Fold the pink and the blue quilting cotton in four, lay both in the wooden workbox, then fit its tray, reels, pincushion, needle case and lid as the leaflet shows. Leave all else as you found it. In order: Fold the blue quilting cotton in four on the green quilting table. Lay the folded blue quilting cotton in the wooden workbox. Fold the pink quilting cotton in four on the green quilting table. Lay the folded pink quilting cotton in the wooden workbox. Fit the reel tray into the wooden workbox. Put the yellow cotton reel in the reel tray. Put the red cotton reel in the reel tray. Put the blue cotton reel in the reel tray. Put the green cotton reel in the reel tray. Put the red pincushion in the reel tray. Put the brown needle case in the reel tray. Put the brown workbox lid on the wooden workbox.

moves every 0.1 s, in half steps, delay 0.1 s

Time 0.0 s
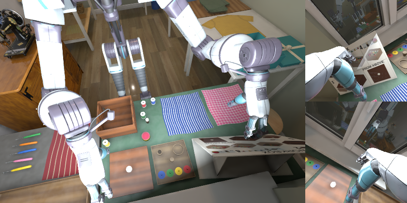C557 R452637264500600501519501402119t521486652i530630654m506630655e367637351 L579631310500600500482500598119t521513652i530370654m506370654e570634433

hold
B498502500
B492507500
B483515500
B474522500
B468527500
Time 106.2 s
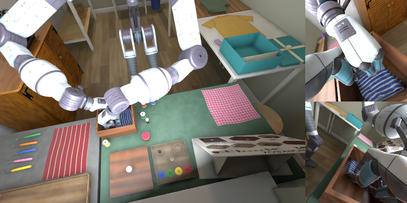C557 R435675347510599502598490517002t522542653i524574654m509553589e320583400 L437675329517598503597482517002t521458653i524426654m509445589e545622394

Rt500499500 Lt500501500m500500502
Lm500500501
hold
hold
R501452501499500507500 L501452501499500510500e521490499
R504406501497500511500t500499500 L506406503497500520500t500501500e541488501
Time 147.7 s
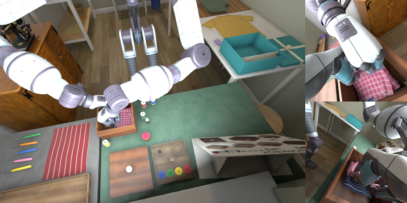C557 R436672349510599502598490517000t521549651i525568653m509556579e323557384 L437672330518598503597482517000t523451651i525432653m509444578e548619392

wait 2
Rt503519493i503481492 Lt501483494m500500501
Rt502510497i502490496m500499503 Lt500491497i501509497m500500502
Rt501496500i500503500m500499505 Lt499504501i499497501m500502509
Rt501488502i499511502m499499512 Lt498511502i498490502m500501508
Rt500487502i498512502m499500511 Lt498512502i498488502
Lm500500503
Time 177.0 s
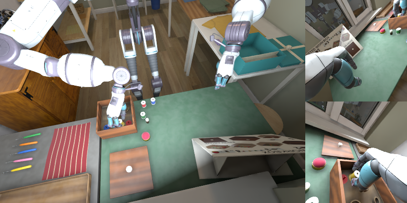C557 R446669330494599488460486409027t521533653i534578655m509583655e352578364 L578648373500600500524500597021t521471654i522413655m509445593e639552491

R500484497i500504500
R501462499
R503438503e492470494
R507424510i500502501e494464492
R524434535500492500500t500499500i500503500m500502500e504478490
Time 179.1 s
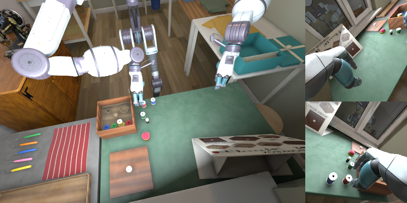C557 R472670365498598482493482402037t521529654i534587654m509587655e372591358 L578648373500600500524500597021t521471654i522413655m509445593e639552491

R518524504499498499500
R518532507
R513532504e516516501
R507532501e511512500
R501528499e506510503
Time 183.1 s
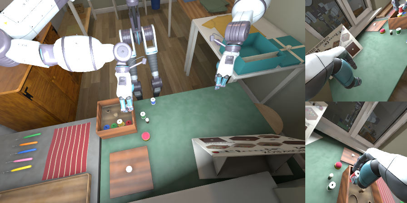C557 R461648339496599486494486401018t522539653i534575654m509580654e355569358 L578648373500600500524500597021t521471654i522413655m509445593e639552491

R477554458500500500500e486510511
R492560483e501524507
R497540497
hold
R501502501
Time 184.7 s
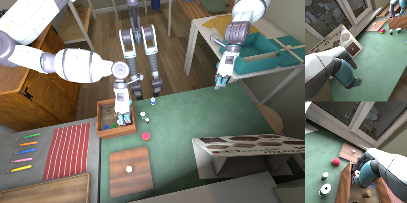C557 R457664332496599487493486401018t522539653i534575654m509579654e352573362 L578648373500600500524500597021t521471654i522413655m509445593e639552491

R500508500
hold
R499502501
hold
hold
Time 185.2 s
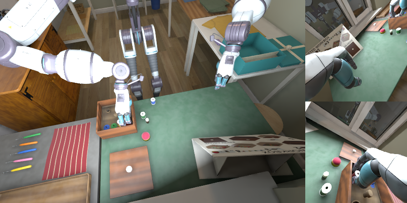C557 R457666332496599486493486401017t522539653i534575654m509579654e353574362 L578648373500600500524500597021t521471654i522413655m509445593e639552491

R501506501494500500500e504502496
R501512504490500501500
R500514506489500500500t499510497
R500512506489500500500t499507498i500497499m500496499
R499510504t500502500i500499500m500499500
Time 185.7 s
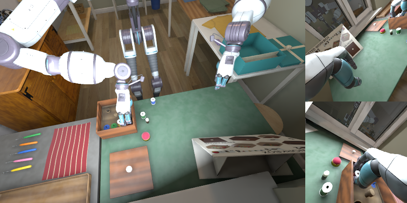C557 R457668332496598480493480402017t521539652i534574654m509579654e354576362 L578648373500600500524500597021t521471654i522413655m509445593e639552491

Rt501500500i500501500m500500499
Rt501499500m500500499
R501500501i500501500m500501500
Rt500499500i500501500
Rt500498500i500502500m500502500
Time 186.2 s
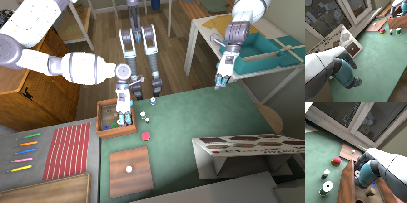C557 R457669333496597478493478403021t522537653i534576654m509581654e354577362 L578648373500600500524500597021t521471654i522413655m509445593e639552491

hold
hold
hold
hold
hold
R500480500
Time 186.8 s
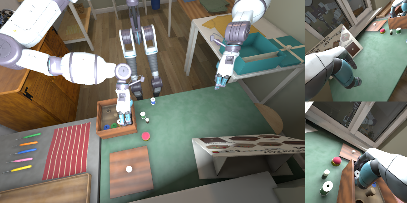C557 R457669333496597478493478403023t521536653i534578654m509582654e354577362 L578648373500600500524500597021t521471654i522413655m509445593e639552491

R500456500m500501501e496478496
R501436501m500500501e493468493
R506430508t500498500i500504500e496468493
R525444531500498500500e513486487
R547462558503496500500i500504501e538506479
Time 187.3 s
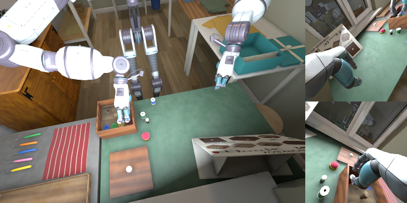C557 R457657333496597478493478403025t522535653i534578654m509583655e352572361 L578648373500600500524500597021t521471654i522413655m509445593e639552491

R561484575503494500500t500498501i500503501m500502500e557528475
R564492578503494500500t500498500i500503500e566536473
R562500579504494499500t500497500i500503500m500503500e574538477
R564502578504494499500t500499500i500501500m501500500e578542479
R564510578504494499500t500497500i500502500m500502500e581548484
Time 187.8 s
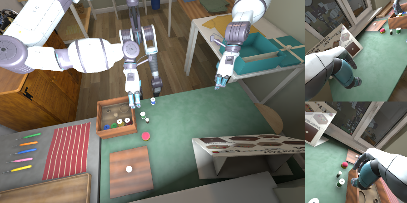C557 R472651352498598480498480402032t521532653i534584655m509585655e366578355 L578648373500600500524500597021t521471654i522413655m509445593e639553491

R559526576504494499500t500498500e579554492
R549542561t500498500i500502500m500502500e566552501
R537560545501498499500e551552509
R521574527e530546513
R510576513e514538514
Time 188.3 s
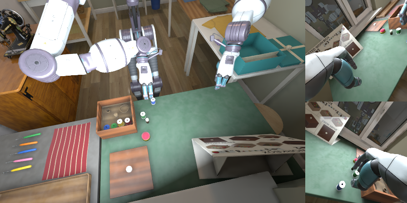C557 R486660369500598482501482402037t521529653i534587655m509587655e385591354 L578648373500600500524500597021t521471654i522413655m509445593e639552491

R503546503
hold
R500500500
hold
R503504500
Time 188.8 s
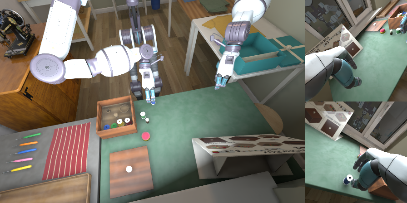C557 R488670371500598482501482402037t521529653i534587655m509587655e387596356 L578648373500600500524500597021t521471654i522413655m509445593e639552491

R510520501
R517538506501498501500
R514546506e518522507
R507542501e511516506
R501526499e501508504
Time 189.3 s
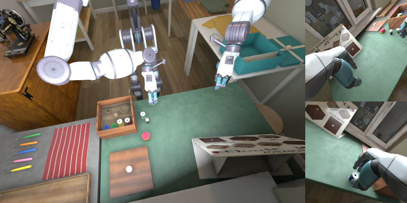C557 R490678372500599483502483402037t521529653i534587655m509587655e390600357 L578648373500600500524500597021t521471654i522413655m509445593e639552491

Re500502503
hold
Rt500502500i500498500m500498500
Rt500505500i500494500m500495500
Rm500495500
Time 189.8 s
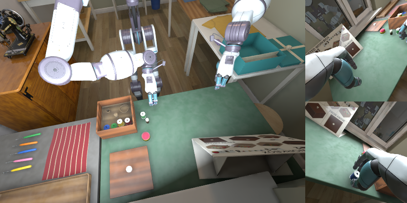C557 R490680372500599483502483402035t521530653i534586655m509586655e390601358 L578648373500600500524500597021t521471654i522413655m509445593e639552491

Rt500504500i500494500m500495500
Rt500504500i500494500m500495500
Ri500494500m500495500
Rt500504500i500494500m500494500
Rt500501500i500499500m500499500
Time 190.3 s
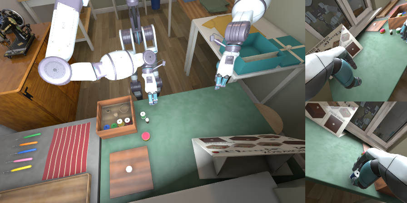C557 R490680372500599483502483402022t521535653i534576655m509578655e390601358 L578648373500600500524500597021t521471654i522413655m509445593e639552491

Rt500505499i499498499m500498499
R500502500t501510497i499497498m500496497
Rt501512497i499495498m500494497
hold
Rt501511497i499494498
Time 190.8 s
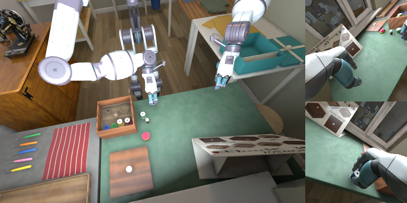C557 R490680372500599483502483401019t522537653i534575654m509577654e390601358 L578648373500600500524500597021t521471654i522413655m509445593e639552491

Rm499494498
Ri499494499
R500492500
R500454500e497484489
R499412499e494466480
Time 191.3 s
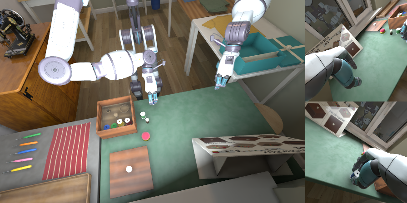C557 R490679372500599483502483401018t522537653i534575655m508577654e390601358 L578648373500600500524500597021t521471654i522413655m509445593e639552491

R496390496e492454477
R487390490e484448479
R466406475e458442483
R443424460t499511497e426434491
R424452446e398432508
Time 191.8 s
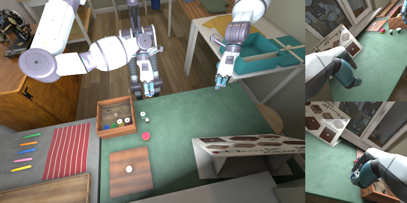C557 R485652368500599483502483402018t522537653i534574655m508577654e385589353 L578648373500600500524500597021t521471654i522413655m509445593e639552491

R414476439501500501500e384434523
R410494435e380440535
R410498435e383444544
R410498435503500500500e388444552
R410500435e394446558
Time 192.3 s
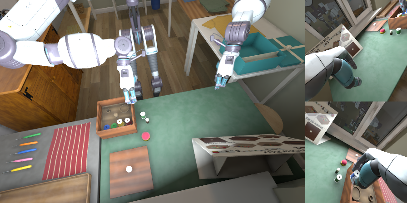C557 R463648352499599484503484401018t521537653i534574655m508577654e356572359 L578648373500600500524500597021t521471654i522413655m509445593e639552491

R408498433e405450564
R408500433e414454566
R410500435500502500500e421460565
R412506438e431466564
R419520442501500501500e446476554
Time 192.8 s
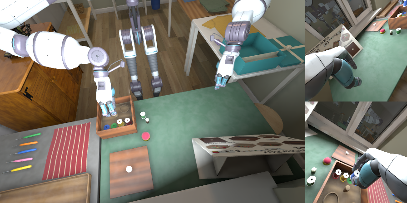C557 R438648334499599485502485401018t521537653i534574655m508577654e331560375 L578648373500600500524500597021t521471654i522413655m509445593e639552491

R434534450
R456552470
R477554483
R492538494
hold
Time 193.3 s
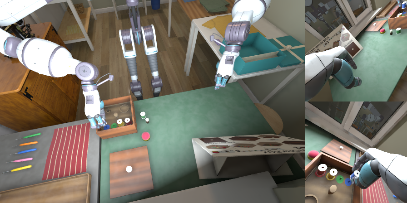C557 R425659325498599486503486401018t521538653i534574655m508577654e323559384 L578648373500600500524500597021t521471654i522413655m509445593e639552491

hold
hold
R500500500
hold
R500504500500500497500
R496512501499500496500
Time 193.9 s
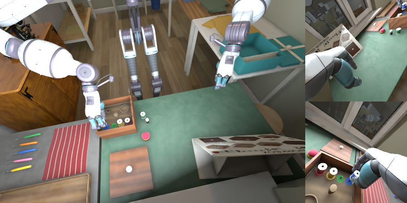C557 R425660325498599486502486401018t521537653i534574655m508577654e323560384 L578648373500600500524500597021t521471654i522413655m509445593e639552491

R496518501499500496500
R497518503e501502499
R500514500
R501512499
R500514500
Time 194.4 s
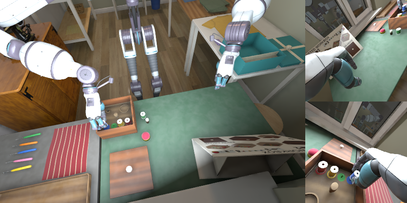C557 R425663325501599485502485401018t521538653i534574655m508577654e323560385 L578648373500600500524500597021t521471654i522413655m509445593e639552491

R500512500
R500508500
hold
hold
hold
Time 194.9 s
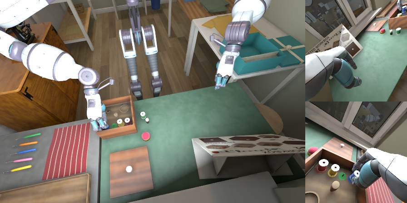C557 R425666326501599485502485401018t521537653i534574655m508577654e324562384 L578648373500600500524500597021t521471654i522413655m509445593e639552491

R499506501496500499500
R500512503490500499500
R500516506489500500500
R500514506489500500500t499508498i499496499m500496499
R499510504t500503500i500499500m500499500
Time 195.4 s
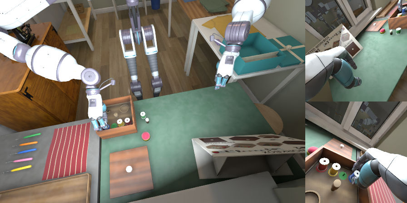C557 R425668326501598480502480402018t521537653i534574655m508577654e324564385 L578648373500600500524500597021t521471654i522413655m509445593e639552491

R500504503t500499500i500501500m500500499
R500500503m500500499
Rt500499500i500501500m500501500
Rt500499500i500501500m500501500
Rt500497500i500503500m500503500
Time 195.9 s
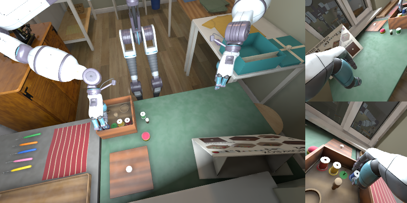C557 R425669327501597477502477403021t521535653i534576655m508579654e324566385 L578648373500600500524500597021t521471654i522413655m509445593e639552491

Rt500498500m500503500
Rt500499500i499503500
Rt500501500i500501500
R500500500
Ri500499500 Lt500505501i501494501m499500505
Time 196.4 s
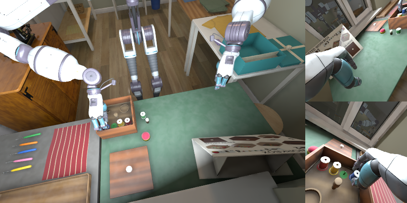C557 R425669327501597477502477403026t521534653i534579655m508581654e324566385 L578648373500600500524500597021t521471654i522413655m509445593e639552491

Lt500517502i503480502m499498523
Lt501528501i506469501m497473550
Lt501536497i506466497m500435553
Lt501527496i507478496m500436534
Lt500516497i506488497m503457510
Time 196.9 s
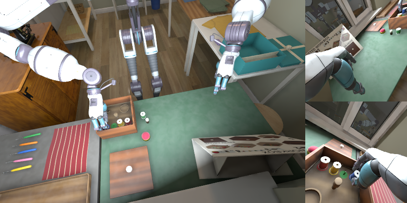C557 R425669327501597477502477403025t521534653i534578655m508581654e324566385 L578648373500600500524500597093t522504654i528377655m506403652e639552491

Li504496499m502479500
hold
hold
R500480500
R500456500e493478504
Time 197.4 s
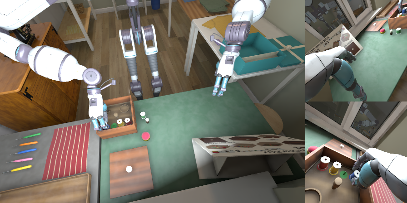C557 R425669327501597477502477403025t521534653i534578655m508581654e324566385 L578648373500600500524500597119t521514652i533370653m509370654e639552491

R500436500i500502500e486466508
R496428501i500503500e480464517
R477430506501496501500e463460540
R455442508504490501500m501500500e448456564 L493502499t500496501i500505501m500503500
R431464510508480503500e439456589 L456510487497504500500t500494502m500502501
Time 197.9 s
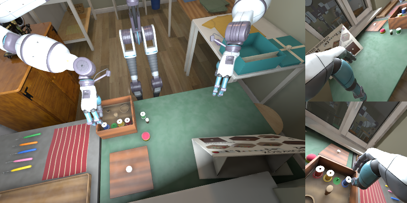C557 R422652327501597477504477403027t521534653i534581655m508582654e319558390 L578648373500600500524500597119t521514652i533370653m509370654e639552491

R419480510511472503500e438456605 L417516476496508501500t500490503i500506502m500504501
R409490511511470503500e441456613 L397520467496510501500t500495500i500503500m500503500
R402498513511470503500 L395524469496512501500t500496500i500505500m500506500
R400502516511468503500 L395524469496512501500m500508500e465616453
R400500516511468503500 L397522470494510503500t500496500i500504500m500506500
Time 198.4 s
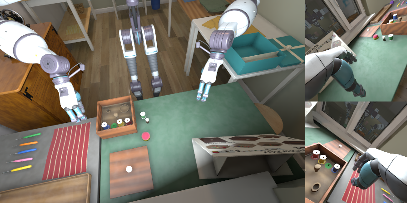C557 R399648331502599487529487405027t521534653i534581655m509582654e304547416 L555653366498600497532504595106t522504654i533379655m509377655e634577485

R404500514511472503500 L402520470493510501500t500493500i500504500m500506500
R409500511511474503500 L408520473496510501500t500496500i500505500m500505500
R415500508510476501500 L415518475496508501500t500496500i501507500m500507500
R421502508510476501500 L421518475496508501500t500494500i501509500m500509500
R426502508508478503500 L422518476496508501500t500491500i500505500m500505500
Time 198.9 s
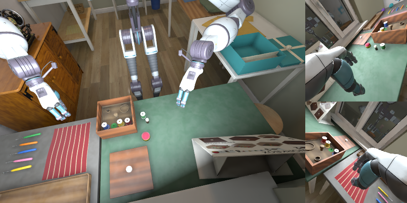C557 R376648335501600496552496414027t521534653i534581655m509582654e298543438 L531658359496600493540508591090t522498654i534388655m509387655e622602473

R452500506506486503500 L414520473496508501500t500490500i500505500m500505500
L404522472494510503500t500491500i500506500m500506500
L397524470494510503500t500491500i500509500m500509500
Re501486490 L397524470494510503500t500492500i500510500m500510500e432560446
L395522469494510503500t500491500i500510500m500511500
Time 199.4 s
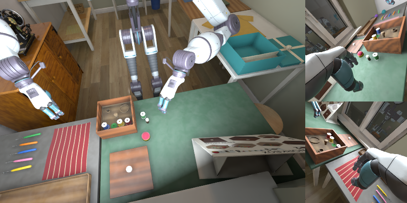C557 R368648336500600500559500419027t521534653i534581655m509582654e297541442 L506664351493599490547512587065t522484654i534399655m509398655e607621460

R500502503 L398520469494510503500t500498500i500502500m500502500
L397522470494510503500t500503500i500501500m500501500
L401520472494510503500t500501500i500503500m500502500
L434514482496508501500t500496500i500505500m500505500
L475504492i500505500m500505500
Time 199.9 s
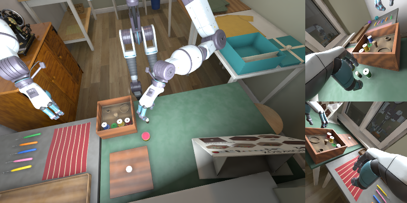C557 R367648336500600500559500419027t521534653i534581655m509582654e297539441 L479669344490599486555517582054t522480654i534406655m509406655e588634447

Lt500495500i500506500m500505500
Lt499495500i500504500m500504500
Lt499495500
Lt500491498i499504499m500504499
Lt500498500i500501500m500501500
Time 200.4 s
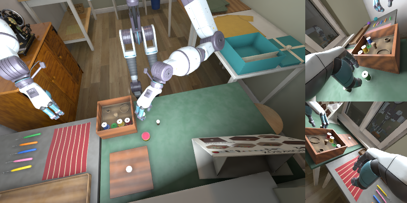C557 R368648336500600500559500419027t521534653i534581655m509582654e297539441 L478669343490598485555518581039t521472654i534413655m509412655e586635445

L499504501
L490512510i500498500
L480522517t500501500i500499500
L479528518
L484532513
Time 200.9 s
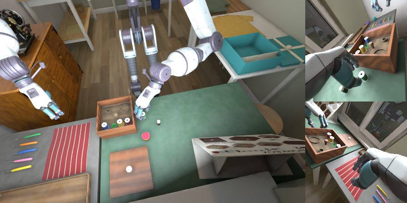C557 R368648336500600500559500419027t521534653i534581655m509582654e297539441 L475672345490598486555518581038t521471654i533413654m509413655e584637447

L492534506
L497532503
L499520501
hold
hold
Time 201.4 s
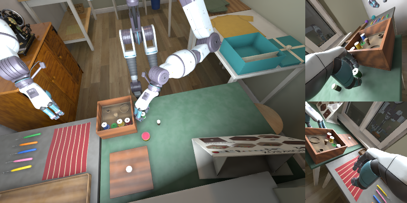C557 R368648336500600500559500419027t521534653i534581655m509582654e297539441 L474679347490598485555518581038t521471653i533413655m509413655e581639450

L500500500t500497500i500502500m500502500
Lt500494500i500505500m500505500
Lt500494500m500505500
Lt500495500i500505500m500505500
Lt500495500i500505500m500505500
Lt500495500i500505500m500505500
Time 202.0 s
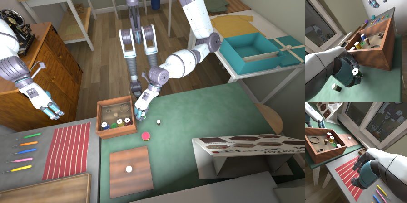C557 R367648336500600500559500419027t521534653i534581655m509582654e297539441 L474679347490598485555518581025t521465653i533419655m509419655e581639450

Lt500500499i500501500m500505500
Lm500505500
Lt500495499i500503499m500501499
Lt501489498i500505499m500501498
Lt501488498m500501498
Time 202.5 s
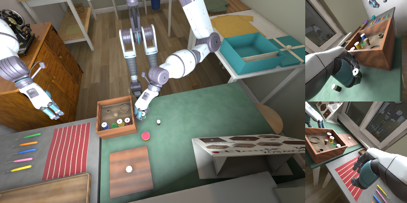C557 R368648336500600500559500419027t521534653i534581655m509582654e297539441 L474679346490598485555518581020t521463653i534421655m509424655e581639450

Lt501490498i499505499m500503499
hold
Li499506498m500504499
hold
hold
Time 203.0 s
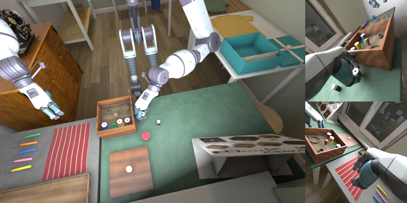C557 R368648336500600500559500419027t521534653i534581655m509582654e297539441 L474679347490598485555518581019t521462653i534421655m509423654e581639450

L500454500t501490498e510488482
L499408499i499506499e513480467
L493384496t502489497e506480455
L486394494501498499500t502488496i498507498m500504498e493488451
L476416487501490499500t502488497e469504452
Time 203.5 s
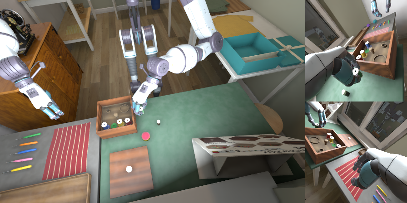C557 R368648336500600500559500419027t521534653i534581655m509582654e297539441 L473664346490598485555518581019t521461653i534421655m509424654e583636445

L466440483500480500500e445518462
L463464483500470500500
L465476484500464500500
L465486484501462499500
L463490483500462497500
